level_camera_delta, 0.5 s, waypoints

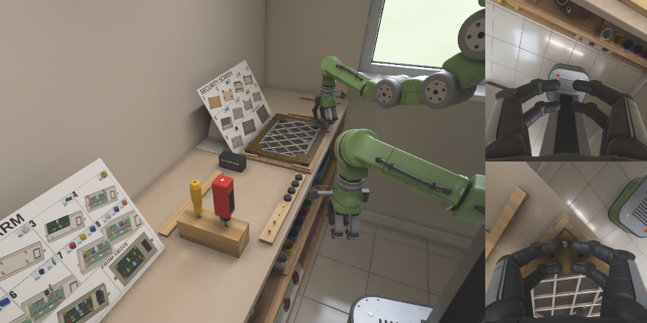R 346 638 1230, 0 100 0, 33 0 -94, 14, tips 18 -16 131, 18 15 130, -18 14 130, -18 -13 130. L 238 603 560, 0 100 0, 9 0 100, 16, tips 18 16 131, 18 -16 131, -18 -16 131, -18 16 131. Base. Camera 676, -2 56 83, 100 3 0

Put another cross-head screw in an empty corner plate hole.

R500487498500500500518t500489501i500511500m500513500r500488500 L479499506500499500501t500500500i500500499m500499500r500501500 B500500500
